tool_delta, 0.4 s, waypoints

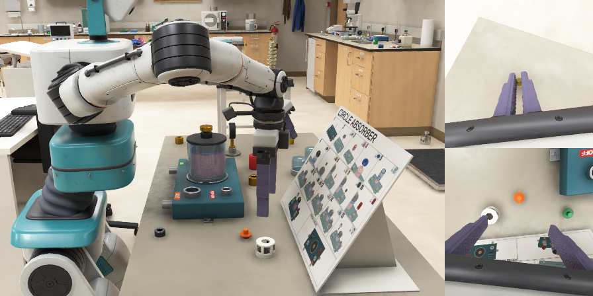R 94 408 958, -1 100 0, 22 0 98, 120. L 260 467 1712, 44 85 28, 54 0 -84, 11. Base. Camera 506, 0 29 96, 100 1 0

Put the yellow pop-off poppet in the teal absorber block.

R500500500 L421584393494500509497 B500500500
